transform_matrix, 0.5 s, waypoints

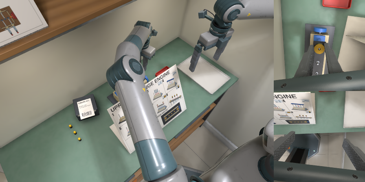R 482 -203 366, 0 0 -100, 0 -100 0, 128. L 736 -35 176, 0 0 -100, -91 -41 0, 27. Base. Camera 138 333 977, 49 -27 -83, -49 -87 0
right matrix: 1.000 0.000 -0.002 0.482 0.000 -1.000 0.001 -0.203 -0.002 -0.001 -1.000 0.366; gripper: 0.128
left matrix: 0.413 -0.911 0.002 0.736 -0.911 -0.413 0.000 -0.035 0.001 -0.001 -1.000 0.176; gripper: 0.027
base: 0.000 0.000 0.000

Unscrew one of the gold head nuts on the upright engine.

right matrix: 1.000 0.000 -0.001 0.482 0.000 -1.000 0.000 -0.203 -0.001 0.000 -1.000 0.366
left matrix: 0.412 -0.911 0.000 0.735 -0.911 -0.412 0.001 -0.036 0.000 -0.001 -1.000 0.175; gripper: 0.042
